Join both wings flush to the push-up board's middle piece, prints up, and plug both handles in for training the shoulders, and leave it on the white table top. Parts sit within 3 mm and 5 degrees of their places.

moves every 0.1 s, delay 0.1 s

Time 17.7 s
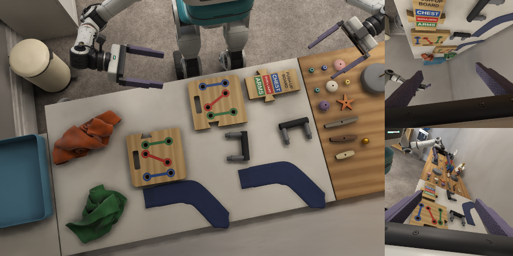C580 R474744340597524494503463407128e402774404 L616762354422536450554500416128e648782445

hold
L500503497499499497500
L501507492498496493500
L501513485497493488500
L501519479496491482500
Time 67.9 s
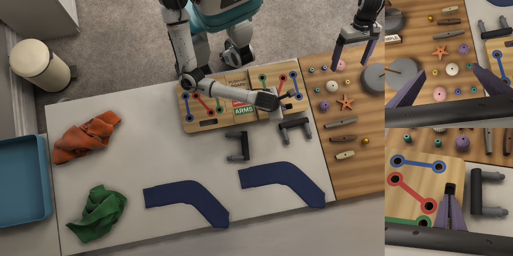C580 R597816324550586511519501402004e498784345 L654786359510584447402499480114e662766458

R497500500
R499503501
R499508501
R500511501
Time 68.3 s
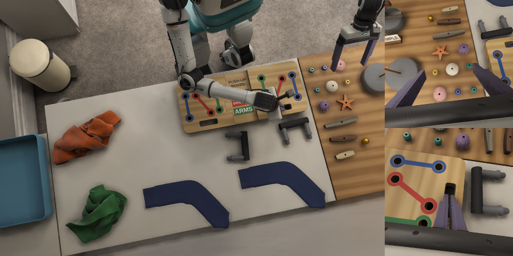C580 R596817324550586511519501402004e497784346 L654786359510584447402499480114e662766458

R500510501
R500505502
hold
hold
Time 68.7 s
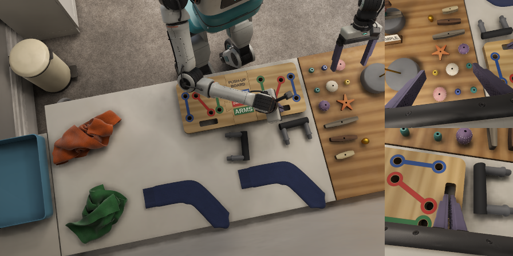C580 R596821324550586511519502402004e497786347 L654786359510584447402499480114e662766458

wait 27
R500499500501500500495
hold
hold
hold
R499500500
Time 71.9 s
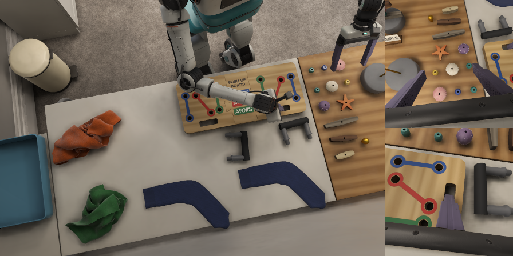C580 R596821324550586512519503402000e497786347 L654786359510584447402499480114e662766458

hold
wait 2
R496491499
R492481497
R490473497e498493494
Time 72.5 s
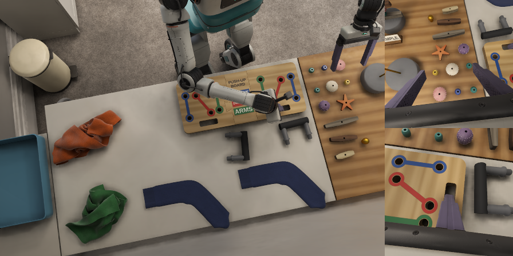C580 R595820324550586512519503402000e497785346 L654786359510584447402499480114e662766458

R491468498e499492493
R492466498e500489491
R494466498499499500540e501487491
R498464497493494498540e501486491
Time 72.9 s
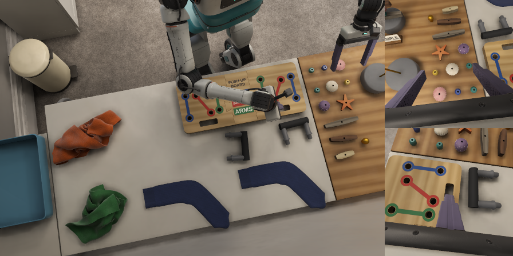C580 R591806323550586512519503402000e496781343 L654786359510584447402499480114e662767458

R501464496486489496540
R505471497479485496540
R509479497474483497540
R512485497473482499540
